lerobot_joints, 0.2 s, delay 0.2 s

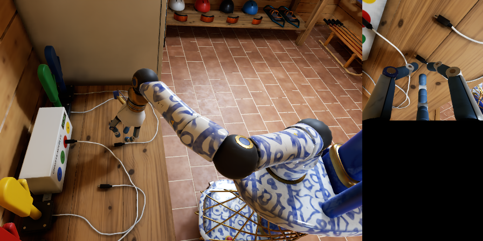R joints -38 72 -83 90 -91 -78 -73, 642 -28 925, 28 11 -95, -89 -33 -30, 22, tips 0 -19 147, 16 10 147, -16 9 147. Torso joints 531. Base. Camera 486 431 1608, -5 -63 -77, -99 -8 13
{"j1.pos": -37.9, "j2.pos": 72.1, "j3.pos": -82.9, "j4.pos": 89.7, "j5.pos": -91.2, "j6.pos": -77.9, "j7.pos": -72.8, "grip.pos": 15, "thumb_x.pos": 0.0, "thumb_y.pos": -19.0, "thumb_z.pos": 146.8, "index_x.pos": 16.3, "index_y.pos": 9.5, "index_z.pos": 146.6, "middle_x.pos": -16.0, "middle_y.pos": 9.2, "middle_z.pos": 146.8, "t1.pos": 530.8, "forward.pos": 0.0, "left.pos": 0.0, "turn_left.pos": 0.0}

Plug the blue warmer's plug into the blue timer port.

{"j1.pos": -35.9, "j2.pos": 74.7, "j3.pos": -82.0, "j4.pos": 83.1, "j5.pos": -93.7, "j6.pos": -78.7, "j7.pos": -67.0, "grip.pos": 15, "thumb_x.pos": 0.0, "thumb_y.pos": -19.2, "thumb_z.pos": 147.2, "index_x.pos": 16.4, "index_y.pos": 9.6, "index_z.pos": 146.4, "middle_x.pos": -16.3, "middle_y.pos": 9.4, "middle_z.pos": 146.9, "t1.pos": 530.7, "forward.pos": 0.0, "left.pos": 0.0, "turn_left.pos": 0.0}
